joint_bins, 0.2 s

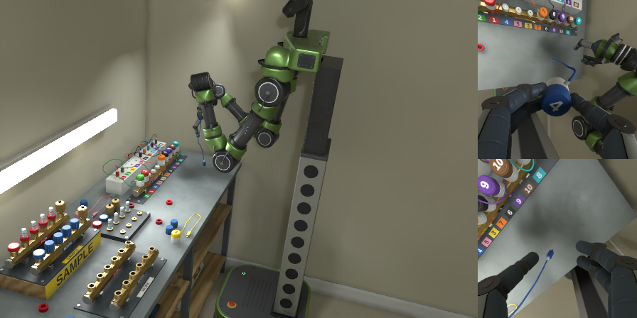R joints 8 3 124 34 -101 136, 480 -220 223, 0 0 -100, -65 -76 0, 50, tips 0 -34 146, 12 33 146, -12 33 147. L joints -7 19 142 74 -109 152, 406 18 451, 11 -46 -88, -9 -89 45, 28, tips 0 22 144, 12 -22 146, -12 -22 145. Torso joints 704. Base. Camera -161 1931 1119, 18 -89 -41, -96 -24 10

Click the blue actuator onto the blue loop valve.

128 128 128 128 128 128 101 128 128 128 128 128 128 128 128 128 92 122 128 91 131 123 25 128 128 128 128 128 128 128 128 128 128 128 128 128
